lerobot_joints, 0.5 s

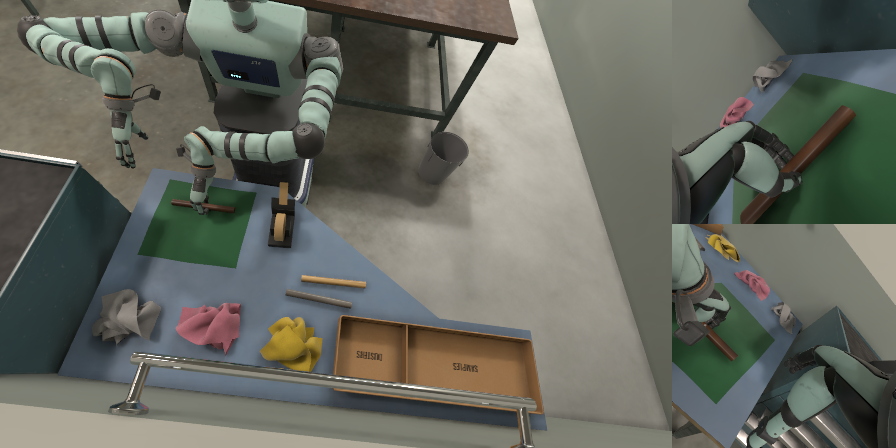R joints 69 87 -34 139 100 -102 103, 472 -236 147, 0 0 -100, 100 0 0, 81, tips 13 -10 103, 18 89 104, 3 90 105. L joints 104 27 -85 97 80 -98 128, 546 -64 20, 0 0 -100, -100 1 0, 13, tips 13 -25 104, 18 -51 105, 3 -51 105. Torso joints 118. Base. Camera 961 297 875, -44 5 -90, -12 99 11
{"right_j1.pos": 69.4, "right_j2.pos": 86.9, "right_j3.pos": -33.8, "right_j4.pos": 139.4, "right_j5.pos": 100.0, "right_j6.pos": -102.1, "right_j7.pos": 102.7, "right_grip.pos": 100, "right_thumb_x.pos": 12.7, "right_thumb_y.pos": -10.5, "right_thumb_z.pos": 103.3, "right_index_x.pos": 17.8, "right_index_y.pos": 89.2, "right_index_z.pos": 104.2, "right_middle_x.pos": 3.4, "right_middle_y.pos": 89.7, "right_middle_z.pos": 105.2, "left_j1.pos": 104.2, "left_j2.pos": 26.9, "left_j3.pos": -85.2, "left_j4.pos": 96.9, "left_j5.pos": 79.5, "left_j6.pos": -97.9, "left_j7.pos": 128.4, "left_grip.pos": 17, "left_thumb_x.pos": 12.9, "left_thumb_y.pos": -25.4, "left_thumb_z.pos": 104.4, "left_index_x.pos": 18.2, "left_index_y.pos": -51.5, "left_index_z.pos": 104.9, "left_middle_x.pos": 3.5, "left_middle_y.pos": -51.3, "left_middle_z.pos": 104.8, "t1.pos": 118.3, "forward.pos": 0.0, "left.pos": 0.0, "turn_left.pos": 0.0}

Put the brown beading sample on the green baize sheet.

{"right_j1.pos": 69.4, "right_j2.pos": 86.9, "right_j3.pos": -33.8, "right_j4.pos": 139.4, "right_j5.pos": 100.0, "right_j6.pos": -102.1, "right_j7.pos": 102.7, "right_grip.pos": 100, "right_thumb_x.pos": 12.6, "right_thumb_y.pos": -10.3, "right_thumb_z.pos": 103.3, "right_index_x.pos": 17.8, "right_index_y.pos": 89.0, "right_index_z.pos": 104.3, "right_middle_x.pos": 3.4, "right_middle_y.pos": 89.6, "right_middle_z.pos": 105.3, "left_j1.pos": 103.5, "left_j2.pos": 26.8, "left_j3.pos": -85.4, "left_j4.pos": 96.6, "left_j5.pos": 78.6, "left_j6.pos": -97.3, "left_j7.pos": 128.1, "left_grip.pos": 0, "left_thumb_x.pos": 13.4, "left_thumb_y.pos": -41.4, "left_thumb_z.pos": 99.3, "left_index_x.pos": 17.5, "left_index_y.pos": -42.4, "left_index_z.pos": 101.8, "left_middle_x.pos": 3.9, "left_middle_y.pos": -43.8, "left_middle_z.pos": 101.3, "t1.pos": 118.3, "forward.pos": 0.0, "left.pos": 0.0, "turn_left.pos": 0.0}
